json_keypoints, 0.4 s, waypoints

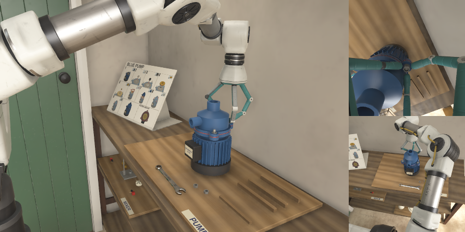R 695 -48 146, 0 1 -100, 54 -84 -1, 22, tips 0 -18 168, 15 8 167, -15 9 167. Camera 176 -742 460, 40 86 -31, 91 -42 1
{"arm": {"points": [695.7, -48.8, 266.3, 684.1, -30.3, 146.5, 706.7, -66.0, 146.2], "thumb": [0.0, -17.6, 167.6], "index": [15.1, 8.4, 167.3], "middle": [-15.2, 9.0, 167.4]}}

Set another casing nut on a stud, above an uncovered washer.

{"arm": {"points": [676.1, -57.6, 370.9, 661.3, -42.8, 250.9, 691.1, -72.9, 251.0], "thumb": [0.0, -17.3, 167.2], "index": [15.3, 8.0, 167.2], "middle": [-15.9, 8.6, 166.8]}}
